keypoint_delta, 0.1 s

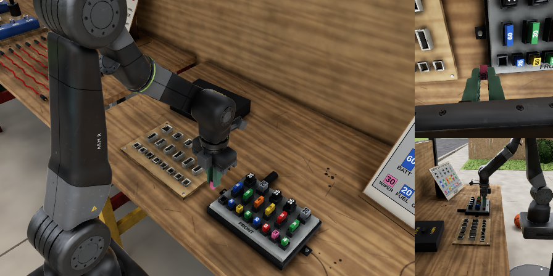R 12 700 665, -1 100 0, 71 1 -70, 11. Base. Camera 795, 0 64 77, 100 1 0

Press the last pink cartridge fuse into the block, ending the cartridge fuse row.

R524512479510501491495501506 B500500500
